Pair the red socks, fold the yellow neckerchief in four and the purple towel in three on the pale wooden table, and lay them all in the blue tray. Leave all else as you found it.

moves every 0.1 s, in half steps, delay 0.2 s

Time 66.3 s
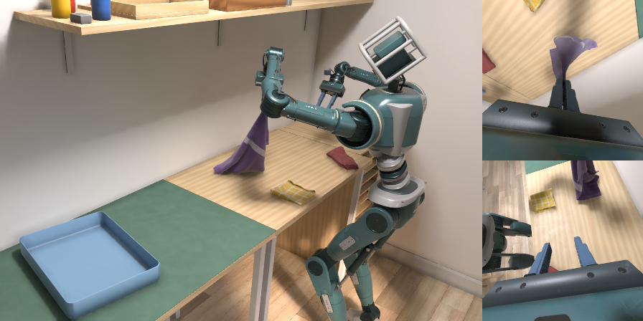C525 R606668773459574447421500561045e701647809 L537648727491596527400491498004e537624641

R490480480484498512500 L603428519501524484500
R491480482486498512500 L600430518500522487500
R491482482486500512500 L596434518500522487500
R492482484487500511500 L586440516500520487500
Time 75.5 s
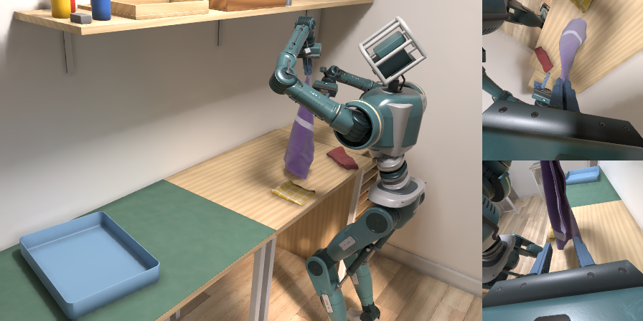C525 R595660759462546420410501544042e691654810 L578620734518595525405511529004e545608662

R480516463
R485518465500500500500
R488520466
R488516470
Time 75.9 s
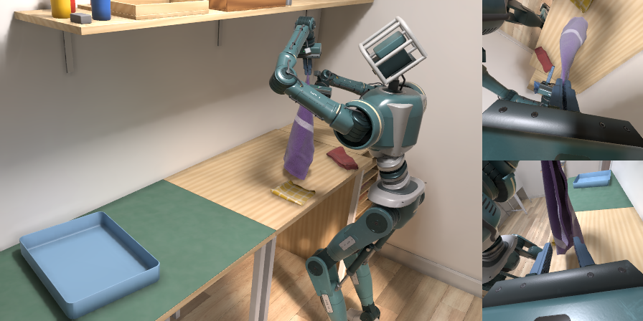C525 R590663751467544416407500537042e681657809 L579620734518595525405511529004e545608662

R493510481
hold
hold
R500500500500500500486
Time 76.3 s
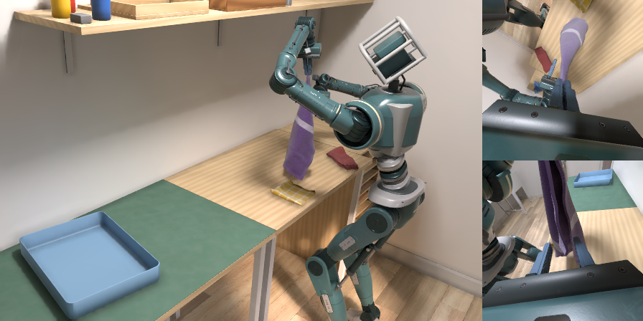C525 R588666746467544417407500537042e678659809 L579620734518595525405511529004e545608662

hold
hold
hold
R500498500500500500486
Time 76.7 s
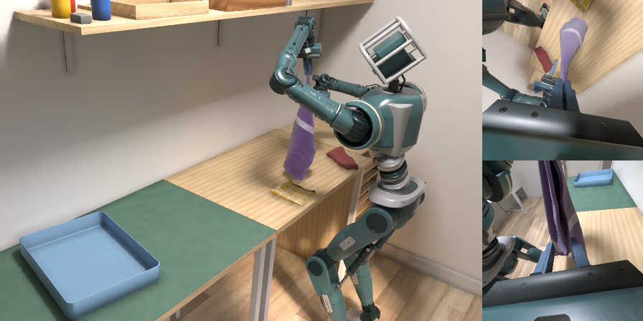C525 R588666746467544417407500537028e678659809 L579620734518595525405511529004e545608662

hold
hold
hold
R500500500500500500486
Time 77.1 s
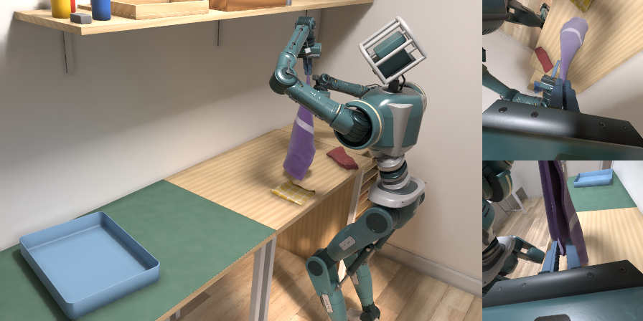C525 R588665746467544417407500537014e678659809 L579620734518595525405511529004e545608662

hold
hold
hold
hold
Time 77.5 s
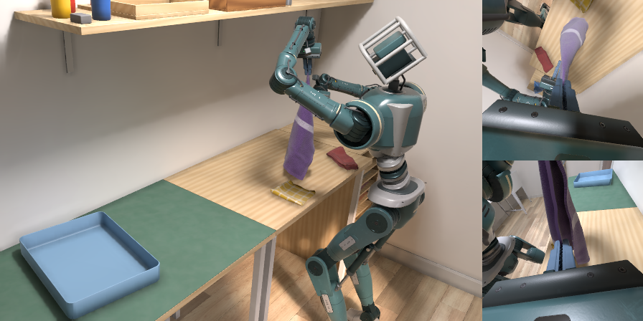C525 R588665746467544417407500537003e678659809 L579620734518595525405511529004e545608661

hold
R512486507513504494500 L504506494499506503500
R528468515525508488500 L505512484497512504500
R542450522536510482500 L510516475496516506500
